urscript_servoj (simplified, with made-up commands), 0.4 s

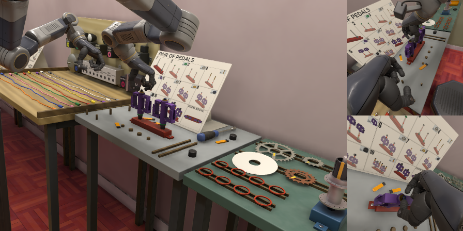R joints -3 62 -94 79 28 -95 112, 464 52 133, 1 0 -100, 91 -42 1, 7, tips 17 31 106, 18 63 108, 7 43 74, -10 41 65, -22 39 58. L joints 74 26 -49 93 68 -108 -39, 369 264 179, -32 -34 -88, -73 69 0, 14, tips 18 -27 106, 17 -67 108, 6 -44 74, -10 -40 66, -21 -39 60. Torso joints 693. Base. Camera -260 -757 390, 72 63 -30, 68 -73 9
right: servoj([-0.0595, 1.0878, -1.6398, 1.3865, 0.4940, -1.6641, 1.9477])
right: rq_move(238)
right: set_thumb([0.017, 0.031, 0.106])
right: set_index([0.018, 0.063, 0.108])
right: set_middle([0.007, 0.043, 0.074])
right: set_ring([-0.010, 0.041, 0.065])
right: set_little([-0.022, 0.039, 0.058])
left: servoj([1.2878, 0.4550, -0.8564, 1.6249, 1.1898, -1.8817, -0.6723])
left: rq_move(219)
left: set_thumb([0.018, -0.027, 0.106])
left: set_index([0.017, -0.067, 0.108])
left: set_middle([0.006, -0.044, 0.074])
left: set_ring([-0.010, -0.040, 0.066])
left: set_little([-0.021, -0.039, 0.060])
set_torso([0.693])
set_base([0.000, 0.000, 0.0000])

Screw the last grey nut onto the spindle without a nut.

right: servoj([0.2382, 1.2060, -1.8643, 1.5938, 0.5315, -1.0706, 1.3267])
right: rq_move(237)
right: set_index([0.017, 0.063, 0.108])
right: set_middle([0.007, 0.044, 0.074])
right: set_ring([-0.010, 0.040, 0.065])
right: set_little([-0.022, 0.039, 0.060])
left: servoj([1.2884, 0.4549, -0.8565, 1.6233, 1.1891, -1.8815, -0.6746])
left: set_index([0.018, -0.067, 0.108])
set_base([0.000, 0.000, 0.0002])
